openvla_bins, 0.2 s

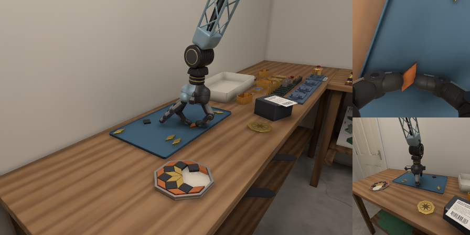R 67 28 1000, -6 90 42, -96 -16 22, 13, tips 0 -23 158, 30 122 160, 0 14 160, -30 121 160. Camera 445, -2 -91 -41

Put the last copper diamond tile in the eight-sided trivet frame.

128 128 128 128 128 128 0 128 128 128 128 128 128 128 128 128 128 125 130
